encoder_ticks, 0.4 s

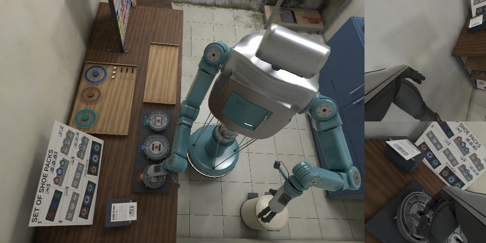R joints 38 1 -23 70 -18 -95 76, 553 -212 52, -5 7 -100, 50 -86 -9, 0, tips 18 36 106, 19 55 108, 7 45 63. L joints 49 53 -35 129 47 -97 51, 445 251 270, 0 0 -100, -100 0 0, 96, tips 15 12 123, 21 -106 124, 4 -106 125. Torso joints 409. Base. Camera 724 -82 1176, -40 -14 -90, -52 85 9
2481,2065,1792,2843,1847,963,2914,0,18,36,106,19,55,108,7,45,63,2602,2647,1649,3520,2584,943,2631,96,15,12,123,21,-106,124,4,-106,125,409,0,0,2048

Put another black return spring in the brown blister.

2472,2060,1790,2805,1842,1005,2932,0,18,41,103,19,50,105,7,45,63,2602,2647,1649,3520,2584,943,2631,96,15,12,123,21,-106,124,4,-106,125,409,0,0,2048
